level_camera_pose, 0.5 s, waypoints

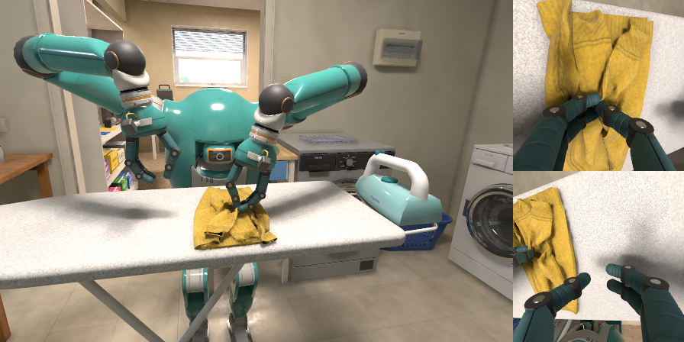R -210 184 599, 18 98 4, -98 18 -7, 20, tips 0 -19 145, 12 18 146, -12 18 146. L -32 248 597, -31 95 -5, -94 -31 -14, 0, tips 0 4 146, 12 -5 147, -12 -6 148. Camera 1165, 1 28 96, 100 -2 0
R447546400518598504402518493020t500500500i500500500m500500500 L492562399469595495406469486000t500500500i500500500m500500500

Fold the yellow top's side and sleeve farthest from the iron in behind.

R459549388515599504401515498020t500499500m500501500 Lt500471481i500522488m500524487
